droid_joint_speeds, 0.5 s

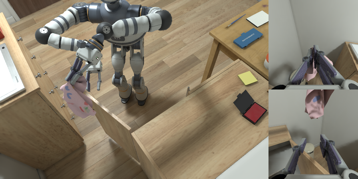R joints 121 25 65 132 11 88 113, 479 -29 936, 95 20 -24, 21 -98 0, 44. L joints 145 21 80 78 77 43 49, 612 1 1207, 86 -40 -31, -43 -90 -1, 3. Torso joints 409. Camera 1015 395 1866, -50 -19 -84, -20 97 -10

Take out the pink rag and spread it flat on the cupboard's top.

[0.00, 0.00, 0.00, 0.00, 0.00, 0.00, 0.00, 0.64, 0.00, 0.00, 0.00, 0.00, 0.00, 0.00, 0.00, 0.96, 0.000]
